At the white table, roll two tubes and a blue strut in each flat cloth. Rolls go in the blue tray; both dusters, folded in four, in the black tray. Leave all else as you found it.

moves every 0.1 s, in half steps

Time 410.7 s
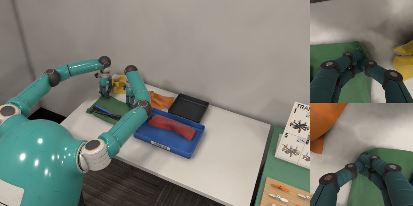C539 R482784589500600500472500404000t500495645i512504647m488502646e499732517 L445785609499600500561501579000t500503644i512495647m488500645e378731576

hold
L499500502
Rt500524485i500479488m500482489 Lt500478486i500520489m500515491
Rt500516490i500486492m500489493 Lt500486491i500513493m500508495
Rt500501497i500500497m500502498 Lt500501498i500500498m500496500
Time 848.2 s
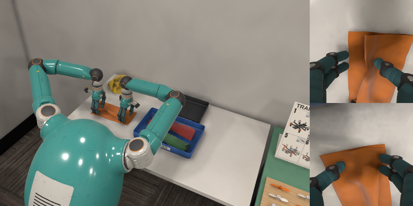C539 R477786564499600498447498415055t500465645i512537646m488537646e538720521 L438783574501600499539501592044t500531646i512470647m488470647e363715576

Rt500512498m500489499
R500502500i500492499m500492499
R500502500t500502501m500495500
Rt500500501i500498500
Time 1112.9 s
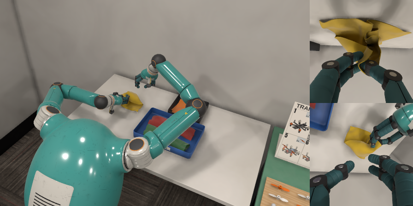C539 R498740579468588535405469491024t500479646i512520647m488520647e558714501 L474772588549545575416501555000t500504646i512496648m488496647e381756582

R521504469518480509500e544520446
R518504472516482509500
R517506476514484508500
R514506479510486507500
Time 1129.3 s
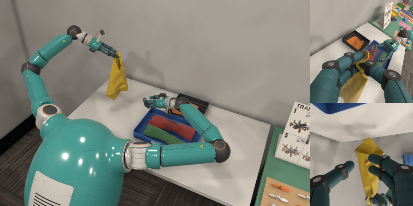C539 R507747556434541563431500428024t500479646i512520647m488520647e578728451 L463703590585551490505473404000t500503646i512497647m488496647e355718573

R501496504500488500500 L499502496511524526500
R501494504500488500500 L499500496512524522500
R501494504500488500500 L500500494513526520500
R501496504500488500500 L498502493513526520500
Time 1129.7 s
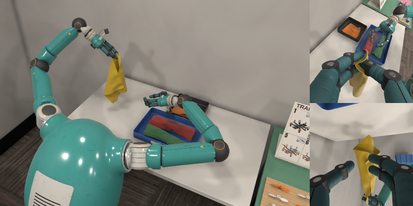C539 R507745556429541557438500422024t500479646i512520647m488520647e578732455 L462704588573565480491481402000t500503646i512496647m488497647e366714577

R503496505500488500500 L498502491513526520500
R501496502499488502500 L498502491513524518500
R501494502499488502500 L500502494513524518500
R501496504500488500500 L500500494513524518500
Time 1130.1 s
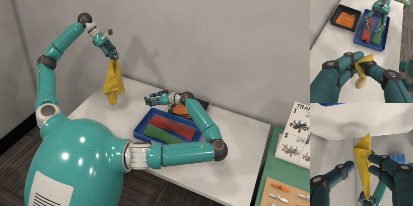C539 R508744557423540550445499416024t500479646i512520647m488520647e578735458 L462704586559577475475488404000t500503646i512496647m488497647e375710579

R501496504500488500500 L500502492512524518500
R499496504500490500500 L500502492512522516500
R499496504500492500500 L500500494510520515500e530478496
R501496502500492500500 L498500493510518515500e523472492
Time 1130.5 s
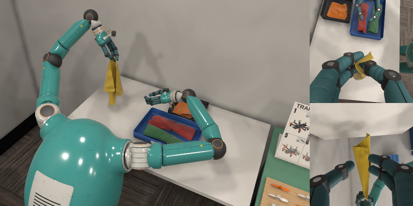C539 R507744558420540544451499413024t500479646i512520647m488520647e578737463 L461705585545585473461492408000t500502646i512496647m488497647e383706579

R501496502500492500500 L500502494509518513500e515470490
R501496502500492500500 L500502494509516511500
L500500494507512510500
R499500502500498500500 Le509490496
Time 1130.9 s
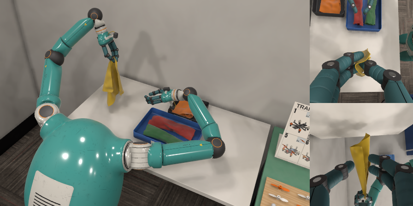C539 R508743558418540541455499411024t500479646i512520647m488520647e577739465 L461705583536590474452494412000t500502646i512496647m488496647e387701577

L500500500501502502500
hold
hold
hold
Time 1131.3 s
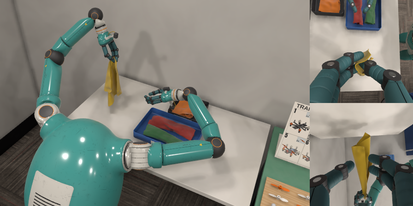C539 R507743558418540540456500410024t500479646i512520647m488520647e577739466 L461705584535590474452494413000t500502646i512496648m488496647e387700577

hold
hold
hold
hold
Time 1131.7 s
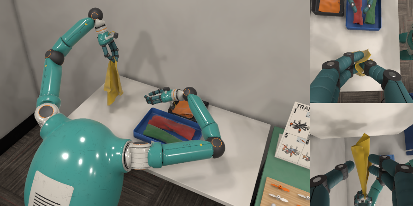C539 R507743558418540540456500410024t500479646i512520647m488520647e577739465 L461705584535590474452494413000t500502646i512496647m488496647e387700577

hold
hold
hold
hold
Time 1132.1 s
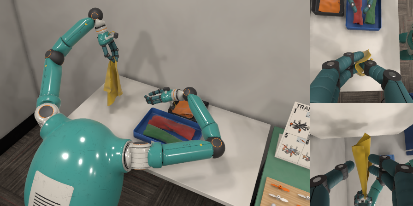C539 R507743558418540540456500410024t500479646i512520647m488520647e577739465 L461705584535590474452494413000t500502646i512496647m488496647e387701577

hold
hold
hold
hold
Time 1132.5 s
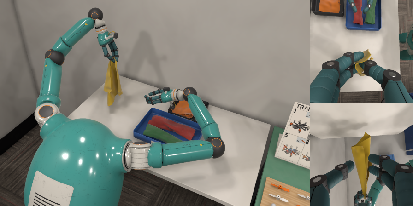C539 R507743558418540540456500410024t500479646i512520647m488520647e577739465 L461705584535590474452494413000t500502646i512496647m488496647e387701577

hold
hold
hold
hold
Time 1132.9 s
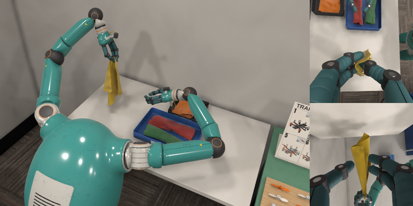C539 R507743558418540540456500410024t500479646i512520647m488520647e577739465 L461705584535590474452494413000t500502646i512496647m488496647e387701577

hold
hold
hold
hold
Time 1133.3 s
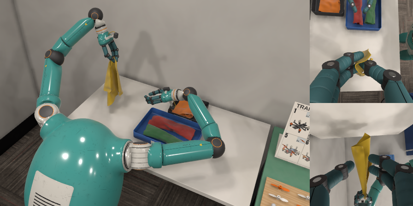C539 R507743558418540540456500410024t500479646i512520647m488520647e577739465 L461705584535590474452494413000t500502646i512496647m488496647e387701577

hold
hold
hold
hold
hold
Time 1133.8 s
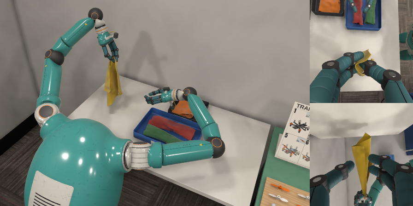C539 R507743558418540540456500410024t500479646i512520647m488520647e577739465 L461705584535590474452494413000t500502646i512496647m488496647e387701577

R495502503502502501500 L502500501500496500500e493494496
R490504506502506501500 L501500502500492500500e489492495
R488506507502510501500 L501500502500488500500e487492494
R485506508501512502500 L501500502500486500500
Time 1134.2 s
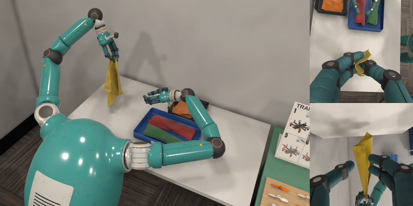C539 R506744559419540544452500412024t500479646i512520647m488520647e578739465 L461705584536590476456494410000t500502646i512496648m488496647e385699576

R483508510501514502500 L501500504501484498500
R482506512501514502500e502490494 L501500504500482500500
R482506513501514502500e501486498 L503500505500482500500e489492495
R482508513501516502500 L503498505500482500500
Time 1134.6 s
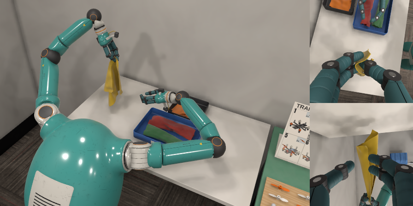C539 R502745562424537554442500418024t500479646i512520647m488520647e578737464 L462705585540590482470494405000t500502646i512496647m488497646e383698575

R480508513501516502500 L503498505500480500500
R477508514503516503500t500501500i500499500m500498500 L503500505500478500500
R477510514504518501500m500499500 L503502505500478500500
R477508514504518501500 L502500507500478500500m500520489
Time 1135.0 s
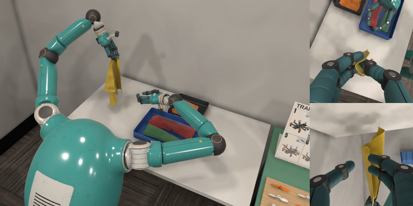C539 R497747566431535564432501426023t500480645i512520647m488519647e577734465 L462705587542590488485494401000t500503646i512496648m488497646e381698575

R479508515501516502500 L502500507500478500500
R479508517501514502500 L503500505498478499500
R477508516502514501500e493476523 L503500505500478500500
R477506514502512501500e495480526 L503500505500480500500
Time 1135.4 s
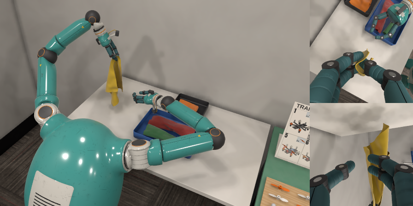C539 R492749569438533571425501434022t500480645i512519647m488519647e576730469 L463705588543590495501494400000t500503646i512496648m488498646e379697574

R478506512499512502500e495502526 L503500505501480498500e498500499
R479508515499512502500e494522527 L503500505500480500500e493496496
R481506515502512501500e494532529 L503498505500482500500
R484506514502512501500e494538527 L503498503500482500500
